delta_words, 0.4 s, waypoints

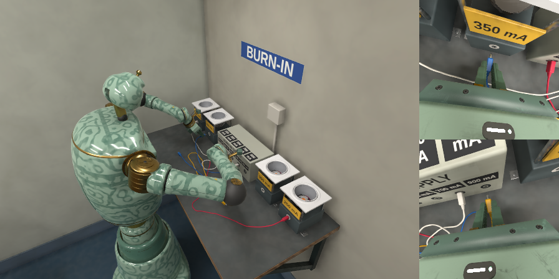R 93 896 931, 47 84 26, 47 2 -88, 12. L -96 896 1288, 47 85 25, 47 0 -88, 12. Base. Camera 960, -3 59 81, 100 5 0

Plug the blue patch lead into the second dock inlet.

R right 3 down 1 away 2 close 12 L right 4 down 1 away 1 tipaway 0 close 12 B500500500
